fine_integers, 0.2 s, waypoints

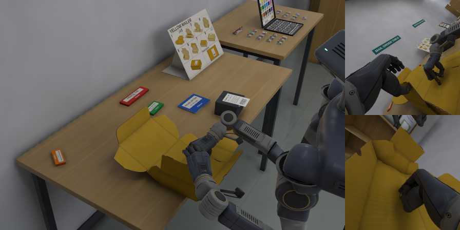R 504 -22 12, 13 43 -90, 26 86 44, 0, tips 21 44 80, 17 51 125, 6 44 75, -10 40 66, -22 39 60. L 437 109 170, 63 -47 -62, -34 55 -76, 52, tips 14 -13 124, 21 -81 125, 4 -81 125, -13 -81 122, -28 -83 109. Base. Camera -26 977 1040, 44 -70 -57, -84 -54 1
50354,-2168,1181,4345,29623,6944,0,2126,4388,8028,1673,5056,12526,619,4373,7461,-1004,4020,6598,-2228,3885,5985,43653,10862,17017,-8259,23160,-9959,5222,1406,-1338,12398,2069,-8063,12501,407,-8056,12505,-1263,-8066,12169,-2755,-8282,10933,0,0,0

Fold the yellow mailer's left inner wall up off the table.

50234,-2063,438,4556,29638,6815,0,2172,4425,8047,1572,5359,12527,641,4414,7525,-1019,4018,6632,-2241,3807,6123,43762,8970,16747,-8425,23293,-9475,5089,1532,-1346,12453,2065,-8069,12499,410,-8060,12501,-1260,-8128,12164,-2749,-8299,10930,92,3,-1
